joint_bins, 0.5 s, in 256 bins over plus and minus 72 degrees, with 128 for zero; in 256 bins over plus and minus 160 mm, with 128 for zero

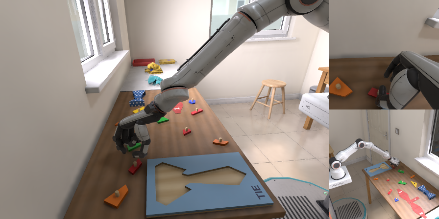R joints -4 58 75 -45 10 77, 876 72 48, 16 29 -94, 88 -48 0, 15, tips 24 41 155, 24 92 157, 8 61 105, -14 57 94, -30 56 84. Torso joints 535. Base. Camera 725 580 476, 3 -90 -43, -100 -1 -4

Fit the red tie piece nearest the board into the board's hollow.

127 119 145 66 130 197 27 128 128 128 128 128 128 128 128 128 128 128 128 128 128 128 128 128 128 128
